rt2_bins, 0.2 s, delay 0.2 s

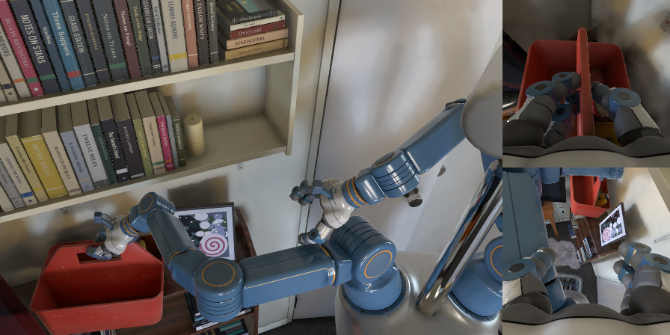R 55 310 468, 5 72 -69, 99 7 15, 78, tips 0 -51 116, 15 50 117, -15 50 117. L 105 843 240, -15 79 -60, 98 18 0, 1, tips 0 12 115, 16 -14 116, -15 -10 120. Camera -539 396 1182, 72 4 -69, 6 -100 0

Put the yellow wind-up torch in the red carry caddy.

0 128 128 128 128 128 128 80 128 128 128 128 128 128 128 128 128 128 129 120 128 125 131 255 128 128 128 127 128 129 128 128 128
